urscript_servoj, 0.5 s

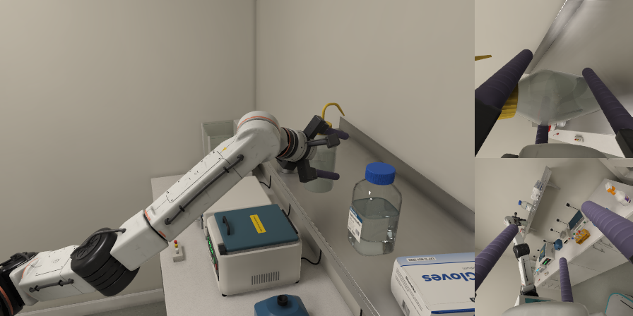R joints 161 -7 -53 116 151 -140 125, 540 -336 1447, 61 79 -7, 75 -61 -26, 116. L joints 118 -4 -111 51 86 -71 162, 690 694 1594, 33 85 -42, 47 -53 -70, 94. Torso joints 833. Camera 983 -189 2014, -48 77 -43, 85 52 -2
servoj([2.8028, -0.1262, -0.9243, 2.0160, 2.6274, -2.4447, 2.1869]) # right
rq_move(0) # right
servoj([2.0525, -0.0683, -1.9415, 0.8825, 1.4985, -1.2410, 2.8329]) # left
rq_move(49) # left
set_torso([0.833])

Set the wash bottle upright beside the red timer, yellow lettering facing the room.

servoj([2.0551, -0.0641, -1.9400, 0.8731, 1.4957, -1.2465, 2.8389]) # left
rq_move(1) # left
